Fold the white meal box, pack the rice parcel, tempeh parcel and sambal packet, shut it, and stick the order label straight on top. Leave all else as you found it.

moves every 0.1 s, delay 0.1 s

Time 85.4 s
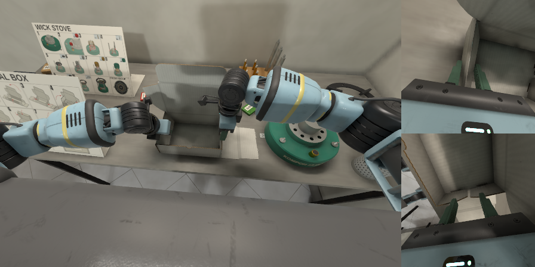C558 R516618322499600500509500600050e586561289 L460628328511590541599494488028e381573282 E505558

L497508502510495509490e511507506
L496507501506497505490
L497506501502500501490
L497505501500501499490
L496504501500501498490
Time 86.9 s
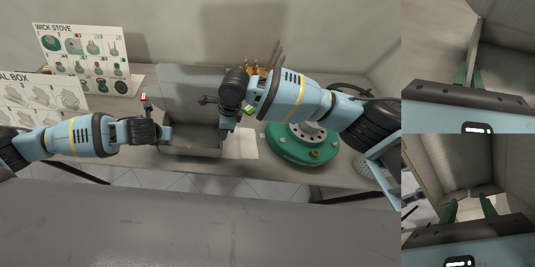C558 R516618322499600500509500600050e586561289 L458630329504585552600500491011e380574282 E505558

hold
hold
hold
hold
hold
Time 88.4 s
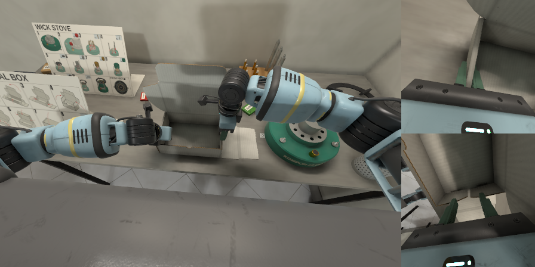C558 R516617322499600500509500600050e586561289 L457630329504585552600501491010e380575282 E505558

L499515501
L499517501500499502500
L499518501
R501508501 L499520501
L499521502
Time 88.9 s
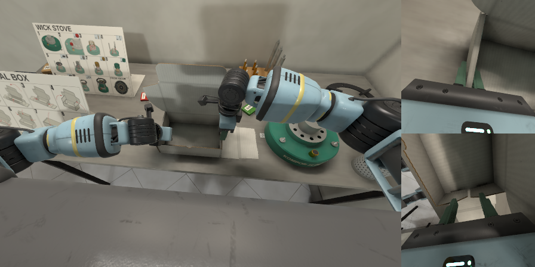C558 R516618323499600501509499600050e586561289 L457632329504586550600501491010e381575282 E505558

L499521502503499501507
R501505501 L499522502
R501492501
R502478501499502499497 L499522503
R500505503500500500500 L500501502500500500500
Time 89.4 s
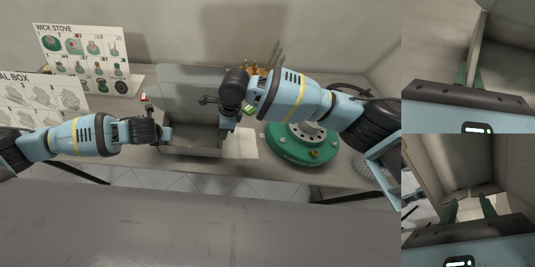C558 R516615322500600500510500600049e586559290 L457632329504587549600501491010e381575282 E505558

R499518503500499500497
hold
R500505501500500500497
L499504501501500501507
R500504501500500500497
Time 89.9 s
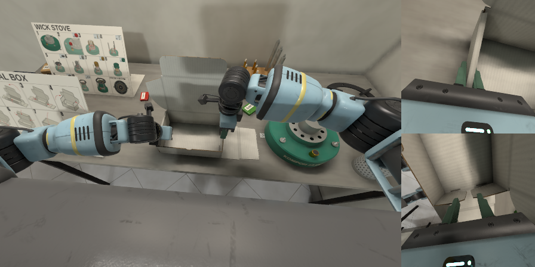C558 R516617322500600500510500600041e586561289 L458631329504588548600500491009e381575282 E505558

hold
R500503500500500500497
hold
R500503500500500500497
hold
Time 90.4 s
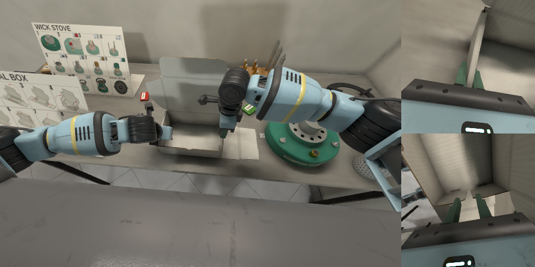C558 R516617322500600500509500600032e586561289 L458631328504588548600500491009e381575282 E505558

R500502501500500500497
hold
R500502501500500500497
hold
R500501501500500500497
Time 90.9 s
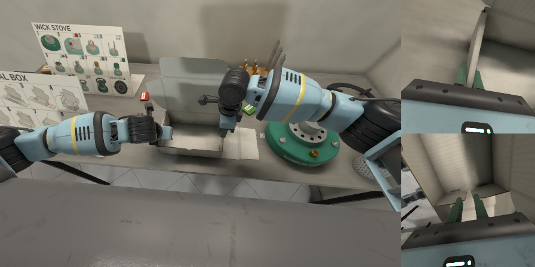C558 R516617322500600500510500600026e586561289 L458631328504588548600500491009e381575282 E505558

hold
R500501501500500500497
hold
R500501500500500500497
hold
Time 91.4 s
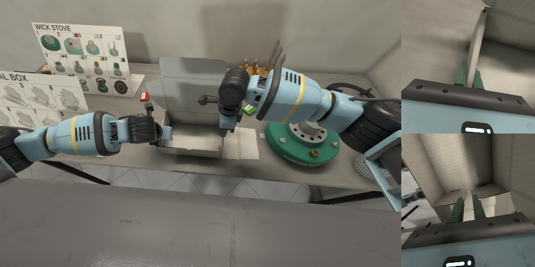C558 R516617322500600500510500600018e586561288 L458631328504588548600500491009e381575282 E505558

R500500500500500500497
hold
R500500501500500500497
hold
R499501500500500500497
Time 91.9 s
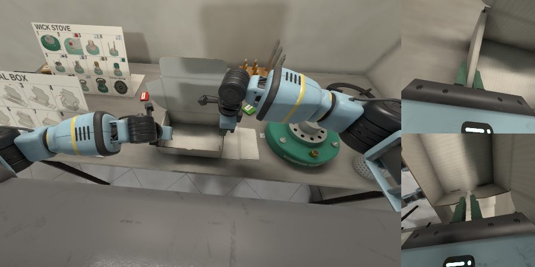C558 R516617322500600500510500600012e586561288 L458631328504588548600500491009e381575282 E505558

R499501500
R500501500500500500497
hold
hold
R499493501499500500507
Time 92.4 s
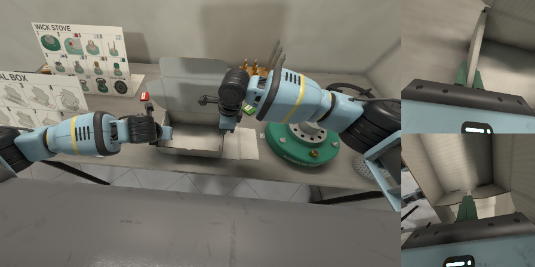C558 R516617322500600500510500600000e586561288 L458631328504588548600500491009e381575282 E505558

R499487502499499500540
R499489502500499500540
R500497501500500500540
R500500501500500500540
R500500501500500500540
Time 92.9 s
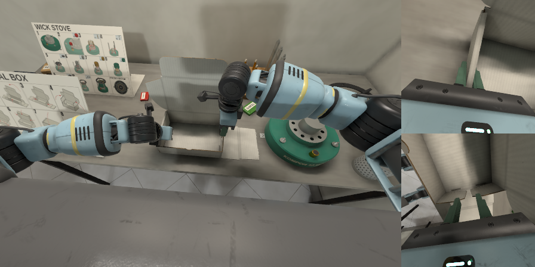C558 R516614323500600500509500600043e586560289 L458631328504588548600500491009e381575282 E505558

R500500500500500500529
hold
hold
R500501501
R500504501
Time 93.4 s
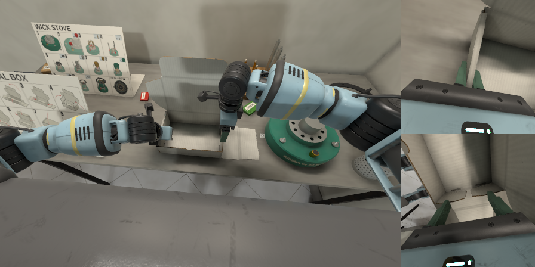C558 R516614323500600500509500600086e586560289 L458631328504588548600500491009e381575282 E505558

R500506500
R500508500
R500508500500500500494
R500508500
R500509500499500500489
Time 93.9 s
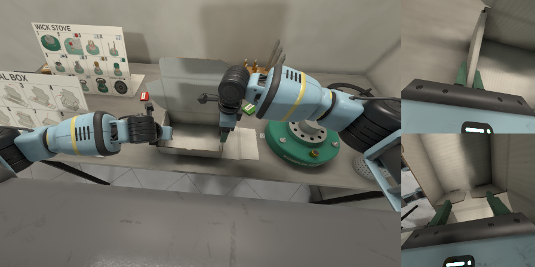C558 R516616323500600500509500600080e586561289 L458632328504588548600500491009e381575282 E505558

R500511500
R500510500500500500490
R500511500
R500511499499500500490
hold
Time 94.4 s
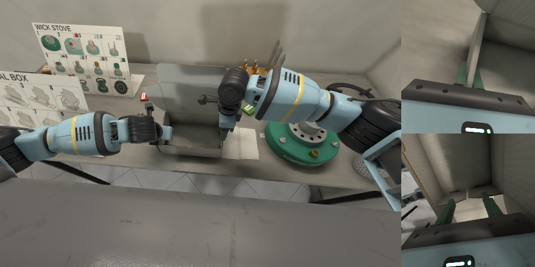C558 R516617323499600501509499600056e586562289 L458632329504588548600500491009e381575282 E505558

R501511498
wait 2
L499507501
L499510502
L499513503
L498515503501499500508
L498517504
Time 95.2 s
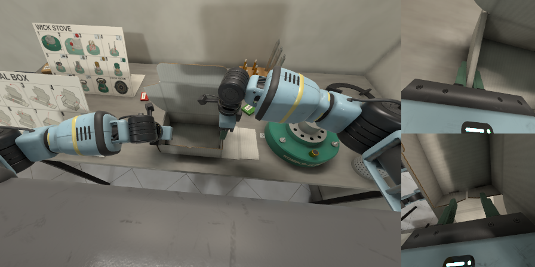C558 R516618324499600502509498600054e586562289 L458632329505588548600500491010e381576282 E505558

L498519504
L498519505
L498520505
hold
hold
L498520505502500501509
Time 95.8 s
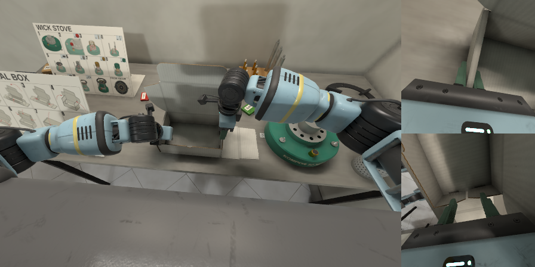C558 R516618324499600502509498600054e586562289 L458633329505588547600499491010e381576282 E505558

L499521504
L499521503
L498521503
hold
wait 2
L499519505507499501500
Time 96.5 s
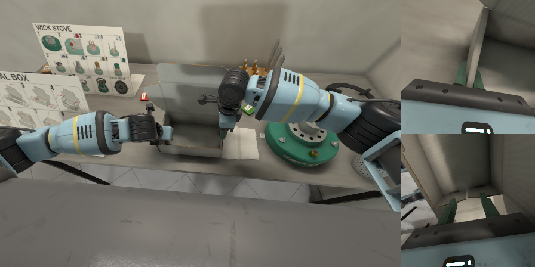C558 R516618324499600502509498600054e586562289 L458633329505589546600500491010e381576282 E505558

L499517506510499500500
L499516507511499500500
L499516507511499500500
L499517506510499500500
L499518505
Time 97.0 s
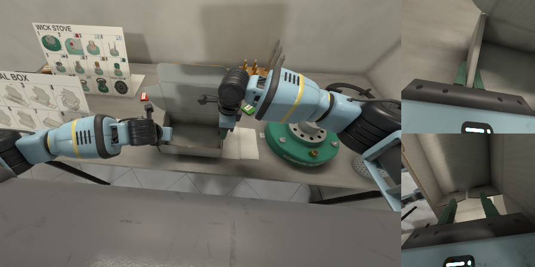C558 R516617324499600502509498600054e586562289 L458632330505585552600499491010e381576281 E505558

hold
hold
L499520503
L498521503
L498522502
L498523502
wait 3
R500510499498500499504
R500509500e498500501
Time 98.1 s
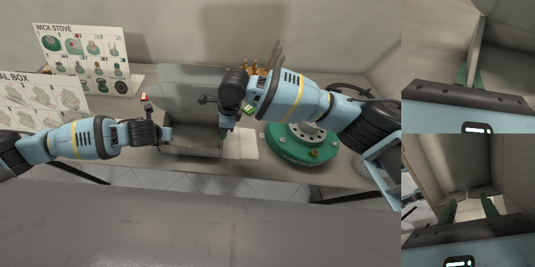C558 R516617324499600502509498600054e585562289 L458632330506584553600499491010e380577281 E505558

hold
R500508500
hold
hold
R500504501
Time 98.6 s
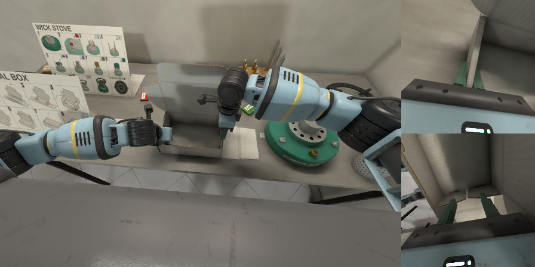C558 R516617324500600501509499600057e585561290 L458632330505584554600500491010e381577281 E505558

R500501501
R500497501
R499495501
R499496502
hold
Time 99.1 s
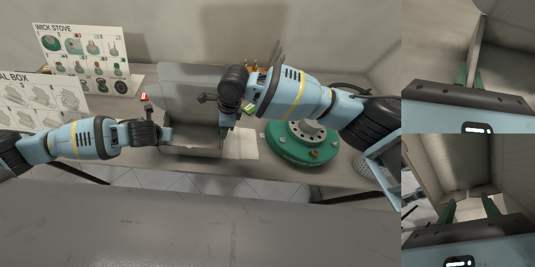C558 R516615323500600500509500600058e585560290 L458632330505584554600499491010e380577281 E505558

R500501502
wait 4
R499503503
hold
hold
hold
